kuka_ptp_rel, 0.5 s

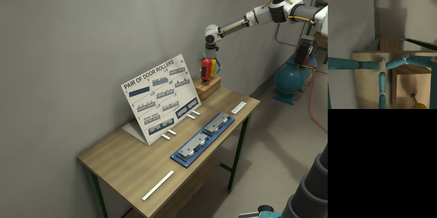R joints 85 66 -117 66 101 -61 -123, 517 -657 30, 0 0 -100, -51 86 0, 17, tips 0 -15 167, 13 7 168, -13 8 168. Torso joints 482. Base. Camera 490 732 801, 18 -78 -60, -98 -21 -1

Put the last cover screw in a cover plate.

PTP_REL {A1 0.02, A2 0.15, A3 0.12, A4 0.11, A5 -0.10, A6 -0.11, A7 -0.01}
GRIP(16.7)
